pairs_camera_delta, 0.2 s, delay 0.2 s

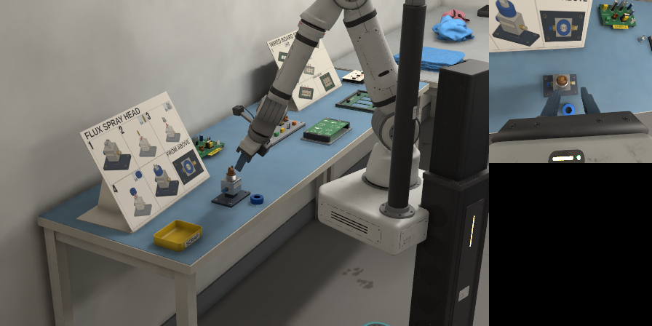R -3 -1 2085, -34 62 70, 51 -51 69, 40. Camera 918, 0 -92 -38

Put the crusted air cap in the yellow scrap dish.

position x=-21 y=-15 z=-2 rotation rx=+0.4 ry=-7.9 rz=+13.6
